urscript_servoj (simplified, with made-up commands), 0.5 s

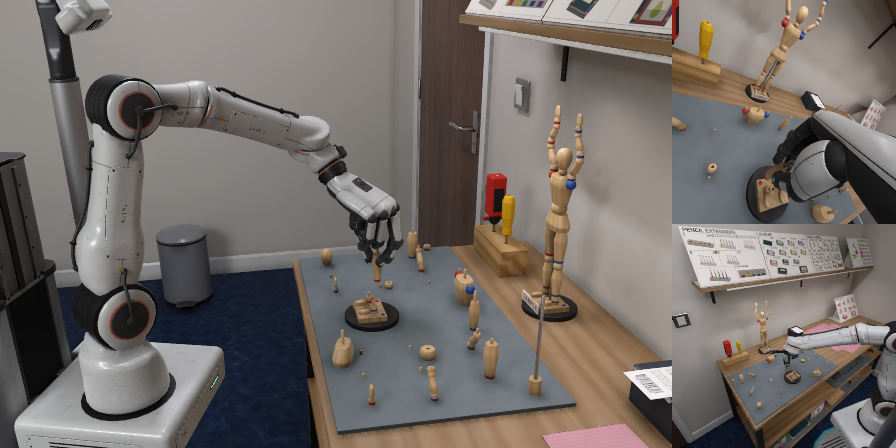R joints -52 5 108 -63 70 71, 492 341 143, 4 -1 -100, 95 -31 4, 9, tips 21 51 176, 34 82 178, 9 81 178, -14 61 80, -31 59 72. Torso joints 383. Camera 626 -925 697, -16 92 -35, 99 16 -3
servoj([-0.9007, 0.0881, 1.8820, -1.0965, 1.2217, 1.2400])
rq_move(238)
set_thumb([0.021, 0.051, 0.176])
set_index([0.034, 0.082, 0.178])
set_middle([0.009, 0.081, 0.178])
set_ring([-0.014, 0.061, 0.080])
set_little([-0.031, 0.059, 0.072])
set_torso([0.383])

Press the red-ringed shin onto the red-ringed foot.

servoj([-0.9010, 0.0390, 1.9602, -1.0988, 1.2112, 1.2575])
rq_move(255)
set_thumb([0.023, 0.079, 0.166])
set_index([0.031, 0.069, 0.173])
set_middle([0.008, 0.068, 0.172])
set_ring([-0.015, 0.060, 0.080])
set_little([-0.030, 0.059, 0.072])
